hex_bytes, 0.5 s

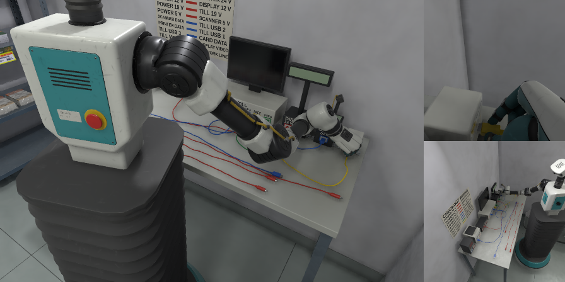R 541 657 872, 33 85 40, 76 0 -64, 1, tips 12 36 124, 16 59 126, 6 45 63, -10 43 56, -22 42 51. Base. Camera 695, 2 59 81, 100 -3 0

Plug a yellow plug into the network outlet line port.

8057F6817800800800FFF80E802806800800800800800800800800800800800800800800800
